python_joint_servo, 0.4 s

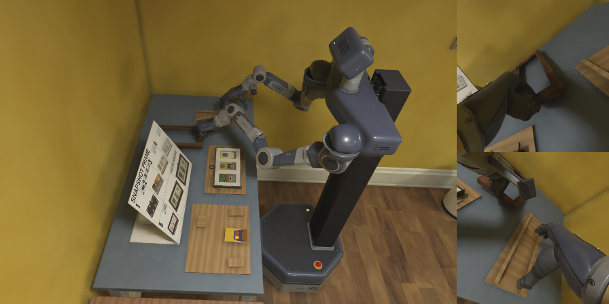R joints 90 42 -69 112 47 -82 0, 432 -380 886, 1 0 -100, 100 0 1, 96, tips 15 -18 120, 21 112 121, 4 112 122, -13 112 119, -29 110 98. L joints -37 57 -33 40 -18 -68 67, 590 -205 835, 23 0 -97, -97 -1 -23, 8, tips 16 -31 124, 16 -62 126, 7 -45 63, -10 -43 56, -22 -42 51. Torso joints 536. Base. Camera 480 993 1951, -2 -70 -72, -100 -2 4
right.servo_j([1.574, 0.741, -1.198, 1.952, 0.814, -1.437, -0.002])
right.gripper.move(0.096)
right.move_thumb(0.015, -0.018, 0.120)
right.move_index(0.021, 0.112, 0.121)
right.move_middle(0.004, 0.112, 0.122)
right.move_ring(-0.013, 0.112, 0.119)
right.move_little(-0.029, 0.110, 0.098)
left.servo_j([-0.654, 0.998, -0.574, 0.707, -0.313, -1.183, 1.168])
left.gripper.move(0.008)
left.move_thumb(0.016, -0.031, 0.124)
left.move_index(0.016, -0.062, 0.126)
left.move_middle(0.007, -0.045, 0.063)
left.move_ring(-0.010, -0.043, 0.056)
left.move_little(-0.022, -0.042, 0.051)
torso.move(0.536)
base.move(0.000, 0.000, 0.000)

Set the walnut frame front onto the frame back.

right.move_thumb(0.015, -0.019, 0.120)
right.move_index(0.021, 0.111, 0.120)
left.servo_j([-0.650, 1.007, -0.571, 0.737, -0.312, -1.210, 1.149])
left.gripper.move(0.000)
left.move_thumb(0.020, -0.070, 0.103)
left.move_index(0.024, -0.019, 0.100)
left.move_little(-0.021, -0.042, 0.051)
